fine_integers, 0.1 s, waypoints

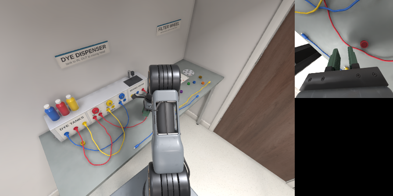R 452 -204 80, 1 35 -94, 84 -51 -18, 24. Base. Camera 6 117 747, 57 -43 -70, -60 -80 0
45228,-20371,8009,-24786,-13469,-2559,2401,0,0,0

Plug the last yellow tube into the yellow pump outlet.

42060,-26961,8072,-20902,-14736,-4171,2401,14,0,12
